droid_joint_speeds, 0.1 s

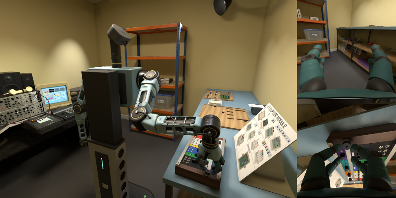R joints -58 3 98 91 72 -96 -166, -133 -594 933, 25 -5 -97, 21 98 0, 23, tips 19 -20 131, 19 19 131, -19 19 131, -19 -19 131. L joints -9 34 -80 37 48 96 89, 204 261 733, 83 -54 10, -55 -84 4, 112, tips 19 66 131, 19 -66 131, -19 -66 131, -19 66 131. Torso joints 767. Base. Camera -730 -601 1401, 86 42 -28, 44 -90 -2

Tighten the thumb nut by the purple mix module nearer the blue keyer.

[0.05, -0.04, 0.01, 0.03, -0.04, 0.05, 0.20, 0.83, 0.000, 0.024, 0.001, 0.000, -0.024, -0.001, 0.000, -0.022, -0.001, 0.000, 0.022, -0.001, 0.00, 0.00, 0.00, 0.00, 0.00, 0.00, 0.00, 0.00, 0.000, 0.000, 0.000, 0.000, 0.000, 0.000, 0.000, 0.000, 0.000, 0.000, 0.000, 0.000, 0.000, 0.000, 0.000, 0.00]
